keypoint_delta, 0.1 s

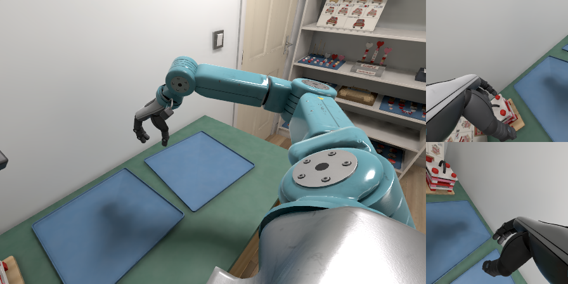R -171 355 478, 0 100 0, -93 0 36, 50, tips 15 14 124, 24 79 125, 6 79 125. L -378 305 180, 0 100 0, 81 0 -59, 54, tips 15 0 124, 15 -94 125, 6 -44 74. Base. Head -59 37. Camera 619, 0 61 80, 100 0 0

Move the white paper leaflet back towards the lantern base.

R499500499505499498497499501t500500500i500500500m500500500 L499500499505500497497499502t499499500i500500500m500500499 B490472449 E501500
